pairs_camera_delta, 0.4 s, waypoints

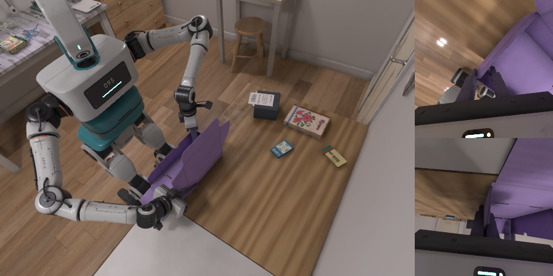R -57 195 1018, 55 -23 80, -79 -47 40, 3. L -58 -10 1135, 10 58 81, 16 79 -59, 34. Base. Camera 1728, -10 -58 -81

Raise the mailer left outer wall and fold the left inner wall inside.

R: position x=-1 y=+2 z=+11 rotation rx=+0.0 ry=-1.0 rz=-0.7 grip=-3 | L: position x=+5 y=+1 z=+2 rotation rx=+1.1 ry=+5.9 rz=+8.2 grip=-5 | base forward=+0 left=+0 turn_left=+0.0
